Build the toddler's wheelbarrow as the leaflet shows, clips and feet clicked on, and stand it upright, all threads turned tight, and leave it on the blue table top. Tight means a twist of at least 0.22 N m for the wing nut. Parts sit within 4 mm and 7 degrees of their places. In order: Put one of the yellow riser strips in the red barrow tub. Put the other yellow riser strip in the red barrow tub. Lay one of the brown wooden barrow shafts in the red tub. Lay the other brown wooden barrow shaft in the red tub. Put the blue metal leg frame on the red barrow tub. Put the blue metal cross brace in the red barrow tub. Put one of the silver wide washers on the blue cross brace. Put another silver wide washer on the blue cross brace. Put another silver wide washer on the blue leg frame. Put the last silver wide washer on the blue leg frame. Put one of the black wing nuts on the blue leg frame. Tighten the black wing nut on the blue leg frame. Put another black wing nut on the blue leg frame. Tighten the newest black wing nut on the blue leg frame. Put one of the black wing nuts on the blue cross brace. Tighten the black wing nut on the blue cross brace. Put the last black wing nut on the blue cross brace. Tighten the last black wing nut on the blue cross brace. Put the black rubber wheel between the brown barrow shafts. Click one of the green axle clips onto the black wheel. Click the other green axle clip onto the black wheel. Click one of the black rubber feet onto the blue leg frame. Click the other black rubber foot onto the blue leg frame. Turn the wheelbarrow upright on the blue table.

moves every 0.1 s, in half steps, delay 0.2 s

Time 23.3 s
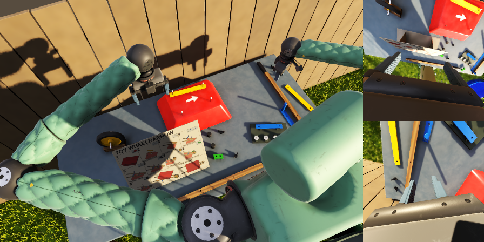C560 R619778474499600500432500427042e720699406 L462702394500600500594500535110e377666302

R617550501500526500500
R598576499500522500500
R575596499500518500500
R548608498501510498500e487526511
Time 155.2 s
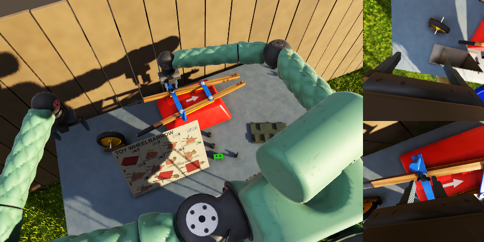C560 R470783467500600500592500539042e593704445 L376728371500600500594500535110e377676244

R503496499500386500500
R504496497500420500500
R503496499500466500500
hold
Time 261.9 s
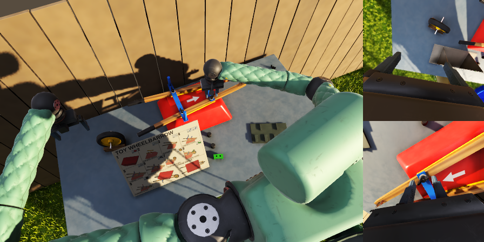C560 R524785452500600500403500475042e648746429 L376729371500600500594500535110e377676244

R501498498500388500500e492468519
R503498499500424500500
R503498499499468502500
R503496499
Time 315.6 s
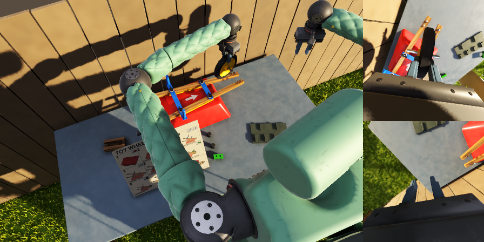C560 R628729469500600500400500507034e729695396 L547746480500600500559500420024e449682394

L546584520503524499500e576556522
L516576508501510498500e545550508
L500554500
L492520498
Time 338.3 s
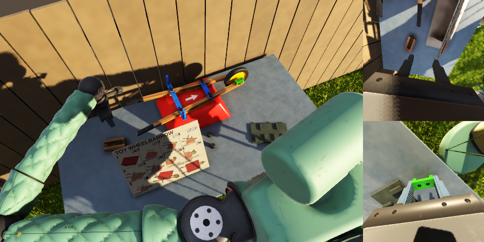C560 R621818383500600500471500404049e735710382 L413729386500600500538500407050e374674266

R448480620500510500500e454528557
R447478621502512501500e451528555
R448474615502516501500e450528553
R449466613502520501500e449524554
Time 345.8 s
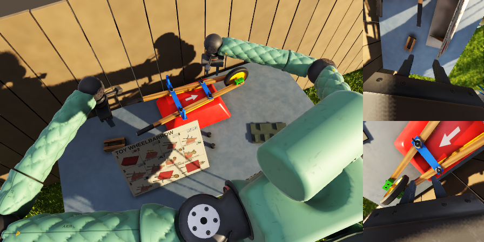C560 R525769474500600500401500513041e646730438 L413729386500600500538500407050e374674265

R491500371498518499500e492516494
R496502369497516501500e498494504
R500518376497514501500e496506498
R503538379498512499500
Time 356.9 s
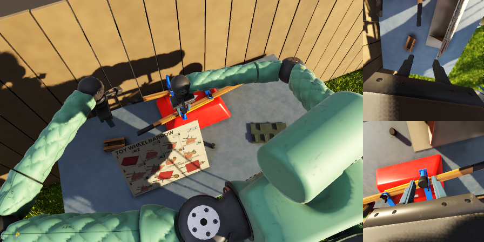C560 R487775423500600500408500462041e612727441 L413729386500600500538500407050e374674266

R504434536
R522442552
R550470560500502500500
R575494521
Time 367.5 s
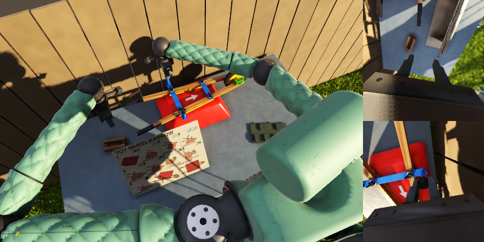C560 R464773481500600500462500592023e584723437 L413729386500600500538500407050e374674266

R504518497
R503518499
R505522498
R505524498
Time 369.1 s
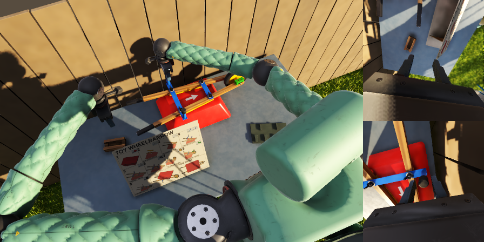C560 R464775481500600500462500592041e584724436 L413729386500600500538500407050e374674266

R503488499
R503474499
R503448499
R504426497500500500509
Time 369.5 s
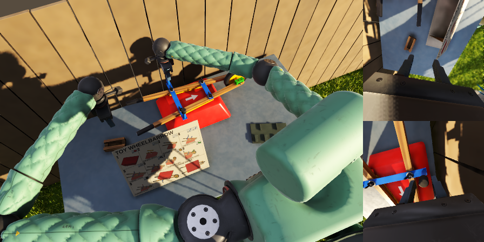C560 R464774481500600500462500592041e584724436 L413729386500600500538500407050e374674266

R504412497
R504410497
R502428496
R503454499
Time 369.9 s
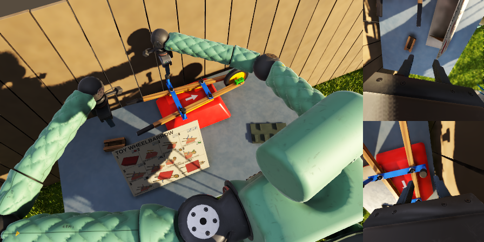C560 R464759481500600500462500592050e584718439 L413729386500600500538500407050e374674266

R503478499
R503490499
hold
hold
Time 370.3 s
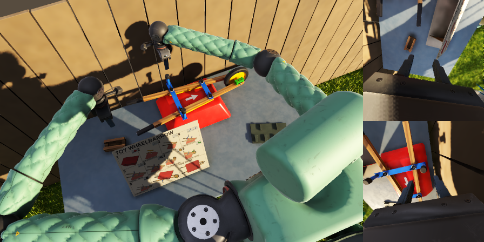C560 R464751481500600500462500592050e584713440 L413729386500600500538500407050e374674266

hold
B500505500
B500514500
B500525500
B500531500
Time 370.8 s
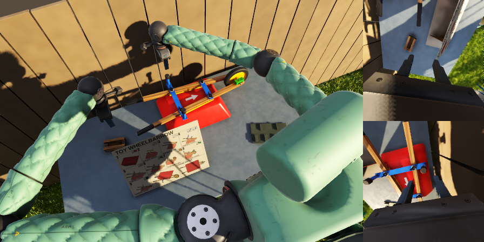C560 R464751481500600500462500592050e583713440 L412728386500600500538500407050e373674265

B500533500
B500530500
B500520500
B500509500
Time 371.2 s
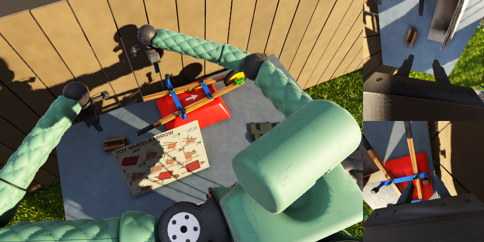C560 R450751475501600500462500592050e572713436 L399729381501600500538500407050e362674261

hold
hold
hold
hold
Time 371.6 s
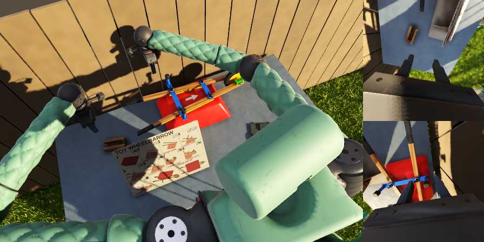C560 R448751475500600500462500592050e569713434 L397729380500600500538500407050e357673261

hold
hold
hold
hold
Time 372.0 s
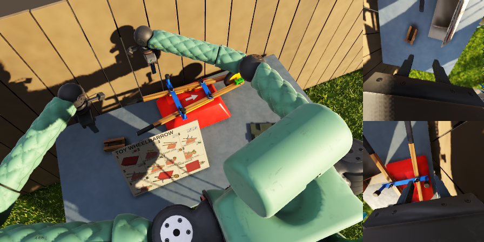C560 R447751475500600500462500592050e567713434 L396729380500600500538500407050e357674259

hold
R511498497499498502514 L504498502502500501495
R527506492494486503500 L485510519512498507500
R550514486486470504500 L471524541524498510500
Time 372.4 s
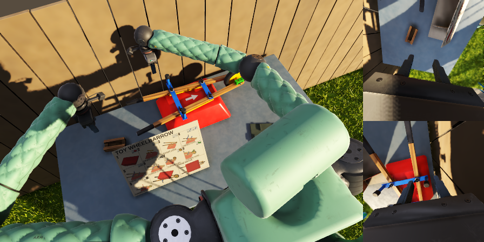C560 R448751475500600500462500592050e568713434 L397729380500600500538500407050e357674260

R574520485481460506500 L471530555531498510500
R586520482479456509500 L477530560534500509500
R597522479477452513500 L474526566537502511500
R603522475474450516500 L473524569543504513500
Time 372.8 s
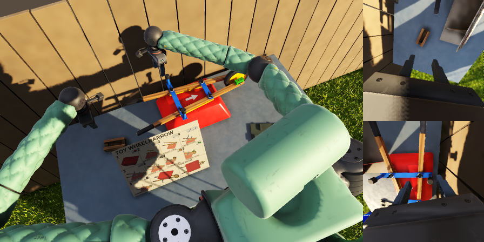C560 R459754472498599490442507581064e578717435 L391734389494598517538518409045e357675259

R610520476472448519500 L466520573546508515500
R617518476472446524500e598516499 L463514575549514519500e499514506
R621516476472448528500e601510497 L466504577550518524500e500512509
R625510478471448530500 L474498575551524527500
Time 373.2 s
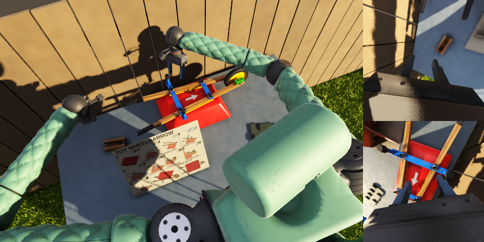C560 R481760468493595470416510553064e598724436 L384740404487588546531547418045e357679258

R628510475470450536500e599526480 L486496569550530529500
R627506478469454542500e603512480 L499496563548536530500
R625500482471458546500e597514474 L516498551544542528500
R625494486473462551500 L531504539541548526500
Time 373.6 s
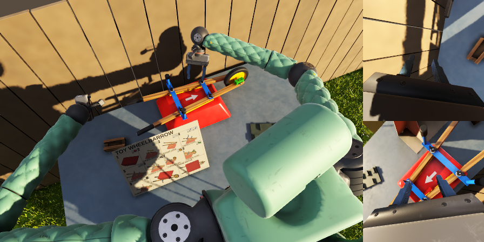C560 R507762463487584448402495517064e623728433 L379740420483563576505577436045e358681257

R617490492474470554500 L549516523534550522500
R615486497475476557500 L559526513528552519500
R605482506478482559500 L568536500522554514500
R602480513481488562500 L572546488519554508500
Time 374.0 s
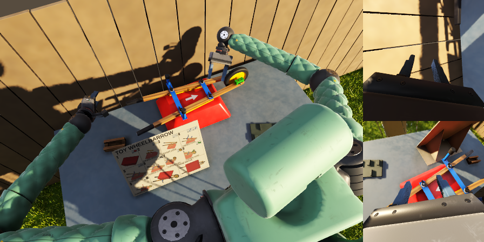C560 R532761461474565428408460497064e646732426 L386743428504540592473589463045e358686257

R591476521486496561500 L571548476513552500500
R589474529488504561500 L571554465509550496500
R581474540492512559500 L563544461506544485500
R574474548495518556500 L557540456501540476500
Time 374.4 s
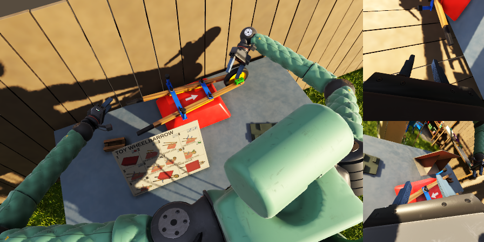C560 R552757465456540420435424498064e661738416 L401753425538529588459590488045e358690259

R569474559499524554500 L551532455499538472500
R561478564502528548500 L547528454499534472500
R551484574504534543500 L538524454497532471500
R544488584508540536500 L530518455497530471500
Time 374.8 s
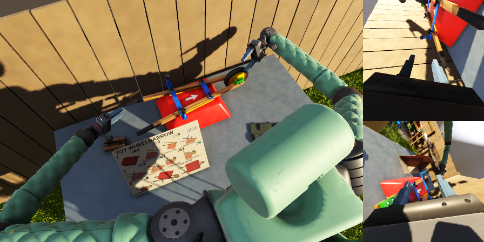C560 R567752476433515427471405507064e670743408 L412761416565519574473596499045e358693263

R532498598515548528500 L525512457498528474500
R520512603517554520500 L521512459499524477500
R510552571512538511500 L517514459498524483500
R502590526 L513522462497522489500
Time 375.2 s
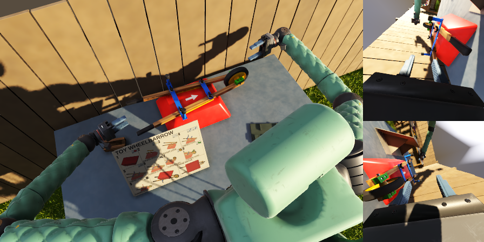C560 R576751496412501452497400503064e671747404 L418766407581506558493600501045e359697266

R497612501500504500500 L509548475498514495500
R497616496 L505576491501506498500e510540546
R499610497 L504590497e512546554
R499598497 L503588499e514548550
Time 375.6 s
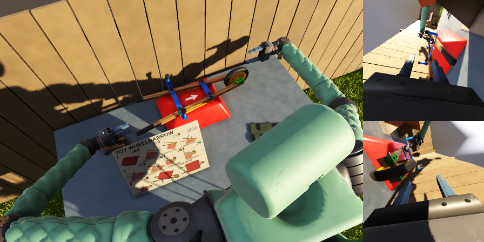C560 R577770502407499463501400500064e667753402 L420774401588500548500600500045e359700270

R499576497 L501574498e514544541
R502548496 L501550498
R502524496 L502526496
hold
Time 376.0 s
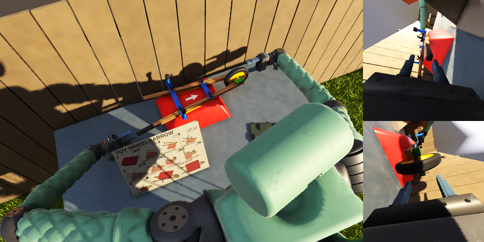C560 R576789502407499463501400500064e659759403 L420791401588500547500600500045e362709277

hold
hold
hold
hold
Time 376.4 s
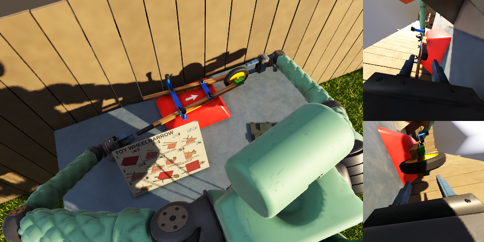C560 R576791502407500463500400500064e657759403 L420794400588500547500600500045e362711278

R498498499 L501498498
L499498497
hold
hold
hold
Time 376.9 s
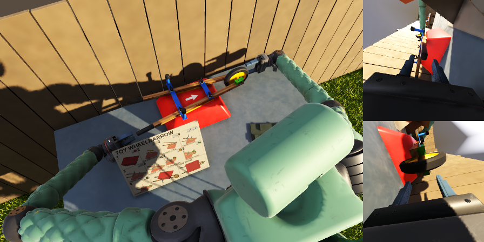C560 R576792502407500463500400500064e657759403 L420794401588500547500600500045e362711278

R482496491 L518496509
R462496482 L535496519
R448498475 L550498524
R446498474 L554498526
R453498478 L550496524e509514539
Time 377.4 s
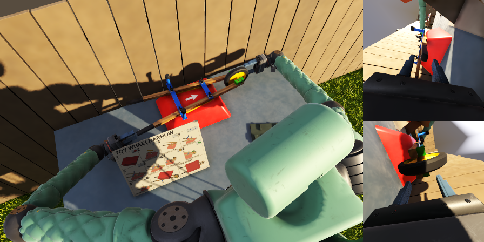C560 R572791500407500463500400500064e657760402 L423794403588500547500600500045e363712280

R462496482 L540496519
R474496489 L527496512
R484496492 L517498507
L510498503
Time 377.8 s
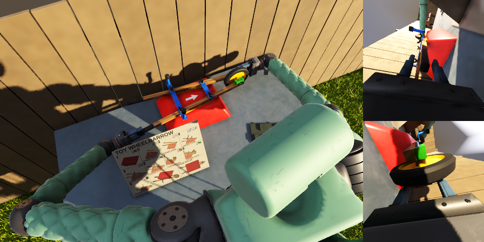C560 R561791496407500463500400500064e656763400 L433794408588500547500600500045e364714285

R499498497
L501496498
R501498498500500500460 L501496498500500500460
R504496497500500500460 L501496498500500500460
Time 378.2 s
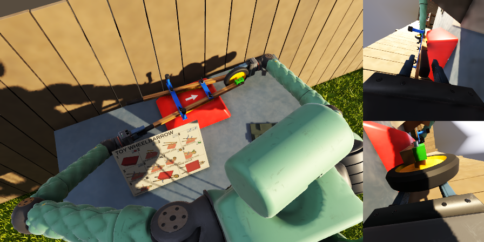C560 R559791495407500463500400500064e655764400 L435794409588500547500600500045e364715286

R504496497500500500460 L501496498500500500460
R501496498500500500460 L501496498500500500464
R501496498500500500460 L501496498
hold
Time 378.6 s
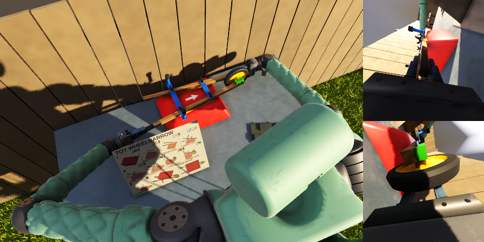C560 R559792495407500463500400500040e655764400 L435794409588500547500600500019e364715286

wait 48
L502494496
hold
hold
L501494498
hold
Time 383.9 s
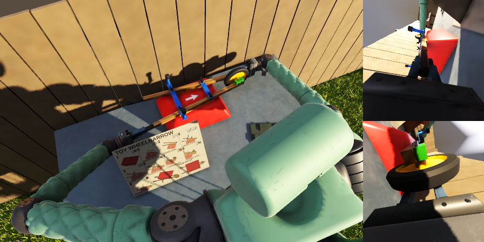C560 R559792495407499463500400500040e655764400 L435794409588500547500600500020e364715286

hold
R501492498 L501490498
R501486498 L501484498
R501474498 L502474496
R501462498 L502464496
R501452498501500498500 L501450498500500500500
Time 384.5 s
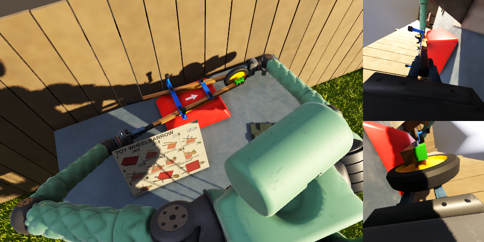C560 R559791495407499463500400501040e656764400 L435793409588500547500600499020e364714285

R503448499495500497500 L500440500495500497500e494472503
R502446501488500493500 L501430503487500495500
R500446504480500492500 L500418504480500492500
R499450506473498488500 L499412506473500488500
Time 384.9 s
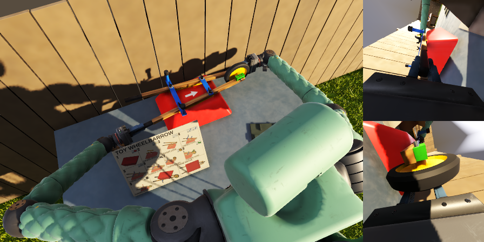C560 R559782495407500463499400505040e659762400 L435783409588501547502600495020e362709282

R499454506466498487500 L497408510466500487500
R500462504459500483500 L494408515459500483500e493448514
R499472502456500481500 L490414519456500481500e495450522
R501482503452498479500 L490420527452500479500e498454530
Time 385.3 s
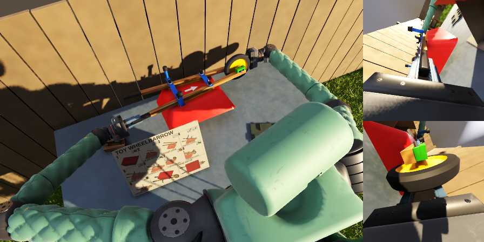C560 R559773497407499463489405528040e662757402 L435765411588504547511595472020e360699279

R502494501449498480500 L489434530450500478500e501460541
R503506499449498480500 L487450534450500478500e503466549
R504510497452498479500 L486462535452500479500e506468557
R505514494450498478500 L485470537450500478500
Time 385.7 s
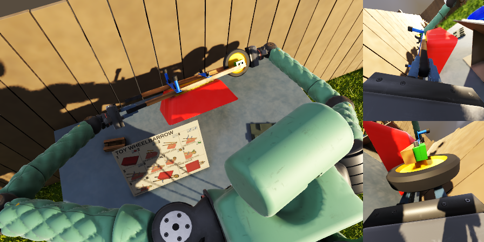C560 R558772497407499463476425561040e664753404 L432751417589508545524575439020e358687282

R505516491449498480500 L484474539451500481500
R506514489449498480500 L483478541449500480500
R507512488449498480500 L483486541452500479500
R509510487450498478500 L484490544452500479500
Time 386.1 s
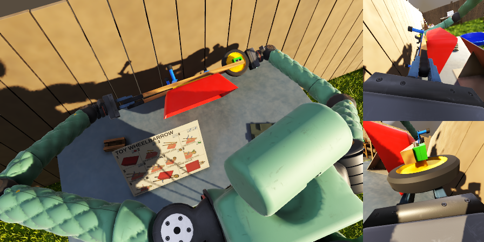C560 R558776497407499463467457584040e666751405 L428746426590510541534542416020e359680291

R508512484448498479500 L484494544449500480500e522484584
R509510482449498480500 L484500544451500481500e523496580
R510508481448498479500 L482506543449500480500e524514574
R510506481448498479500e495498506 L484514539449500480500
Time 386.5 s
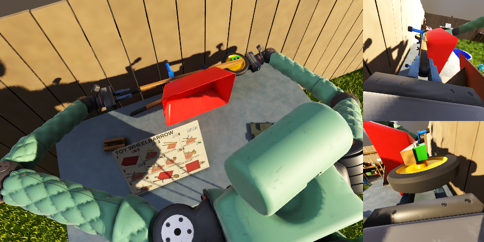C560 R559780494407500463463497593040e668749405 L425745436592511537537503407020e362675303

R509502478448498479500 L484514539449500480500
R509502478448498479500 L485520537449500480500e530534572
R511498479449498480500 L487522534451500481500e531540570
R510498476448498479500 L487530529449500480500e534538572
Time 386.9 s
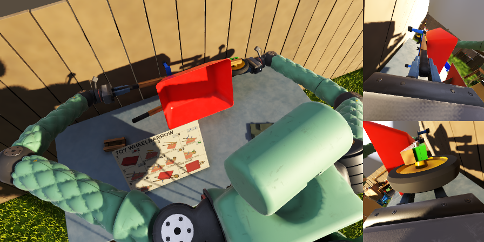C560 R561782490407500463466537586040e672746404 L421749445594510533535463414020e366676315

R510496476448498479500 L489530526449500480500e534544568
R510498476446498478500 L491542522448500479500e536558564
R509502478448498479500 L492550519449500480500
R509508478448500479500 L493560514449500480500
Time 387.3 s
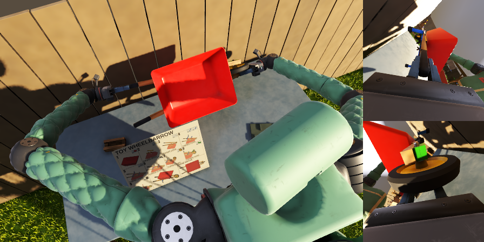C560 R563783486407500463474572565040e677742403 L418757451595508530526428435020e371682325

R509512478448500479500 L494568511449500480500e545578564
R508516480449500480500 L497572505451500481500e545586553
R508518481455500483500 L498574499455500483500e547582552
R506522485460500486500 L499572497461500484500e552574552
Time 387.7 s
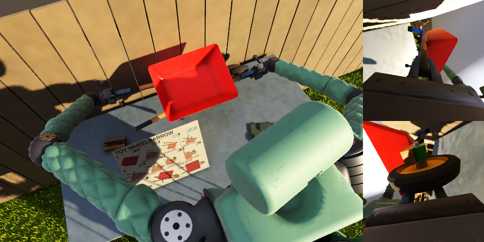C560 R565786482407500463487593533040e681739403 L417771455596504528513407467020e377693335

R504526488468500488500 L500566496470500489500
R503530490475500491500 L501560494478500491500
R502532492482500495500 L501554494483500493500
R501530494490500497500 L500544496
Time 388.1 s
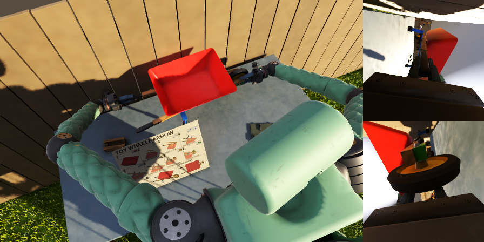C560 R566792480407500462498600507040e681738403 L417787455596501527503400493020e383705341

R500532496 L500538496496500498500
R499530497497500501500 L498534495
R499526497 L497528496
R499518497 L499522497
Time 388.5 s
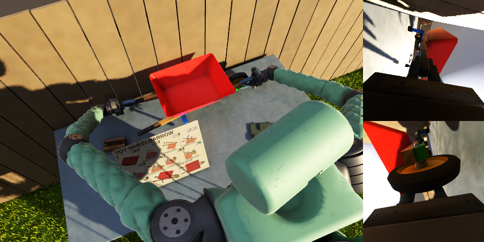C560 R566801479407500462500600501040e678741403 L417797455596500527501400499020e388714344

R499514497 L500516496
R499506497 L500508496
R499500497 L500502496
hold
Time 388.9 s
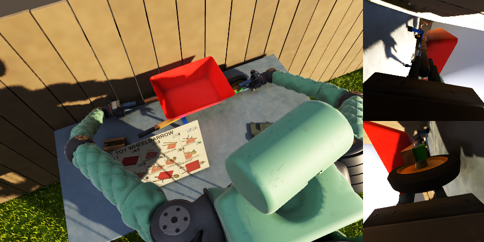C560 R566806479407500462500600501040e675744403 L417803455596500527501400499020e392719346

hold
hold
R500496496 L501496498500502500500
R502496492499502502500 L500496500
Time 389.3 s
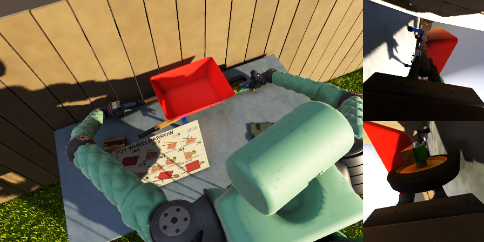C560 R566806479407500462500600500040e675745404 L417803455596500527500400499020e392720346

R502496492
R500496491499502502500 L500494500500502500500
hold
R499496493499502502522 L499496497500502500525
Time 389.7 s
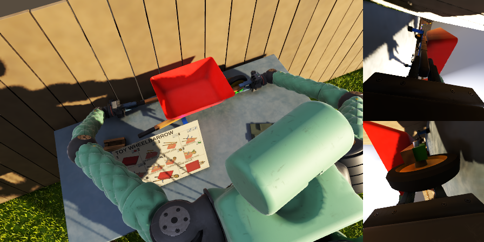C560 R566806479407500463500600500040e675745403 L417803456596500527500400500020e393721347

hold
hold
hold
R503496499 L497498496
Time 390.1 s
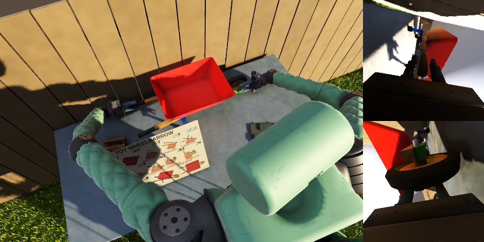C560 R566806478407500464500600500057e676744403 L417803456597500526500400500044e394721347

R517496507 L481498492
R535496511 L462496487
R553494519 L445494480
R563490522 L435490477
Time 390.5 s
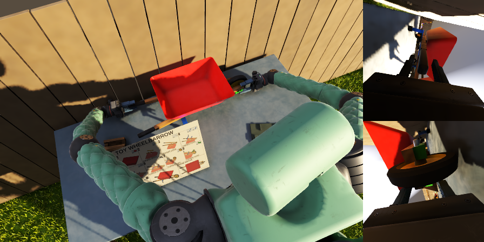C560 R569806479407499464500600500062e676745402 L414803455597500526500400500045e395722348

R558478519 L441478478e524524515
R549462514 L451460481
R531434510 L467430489
R518406505 L478408491
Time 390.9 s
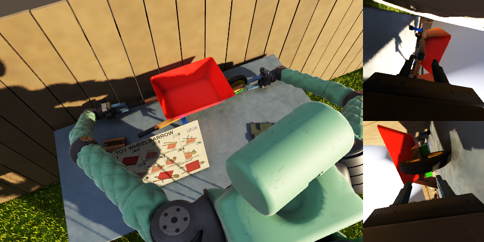C560 R581804484407500464500600500062e679742402 L402801452597500526500400500045e394723346

R509386500 L491388495
R504384497 L496386495e469428486
R499402497 L499402497e481444497
R498428499 L499430497e494464499
